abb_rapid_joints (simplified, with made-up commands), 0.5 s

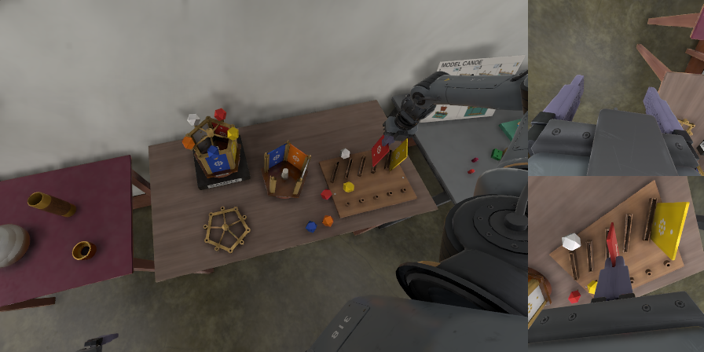R joints 56 90 -106 72 -41 14 -51, 224 -720 182, 0 0 -100, -78 -63 0, 3. L joints -10 7 12 111 38 -105 7, 341 399 195, 1 0 -100, 82 -58 0, 94. Torso joints 638. Base. Camera 203 -41 956, 29 -28 -92, -69 -72 0
T_ROB_R: MoveAbsJ [56.3,90.1,-106.2,72.1,-41.4,13.5,-50.8], v10, fine, tool0;
T_ROB_R: g_MoveTo 2.8;
T_ROB_L: MoveAbsJ [-10.4,7.4,11.9,111.1,38.2,-105.1,7.1], v10, fine, tool0;
T_ROB_L: g_MoveTo 94.0;
Set_torso [637.7];
Set_base [0.0,0.0,0.0];

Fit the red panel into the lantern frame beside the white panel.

T_ROB_R: MoveAbsJ [63.1,100.5,-94.0,91.1,-59.5,4.0,-36.2], v300, fine, tool0;
T_ROB_R: g_MoveTo 0.0;
Set_base [0.1,0.1,0.0];
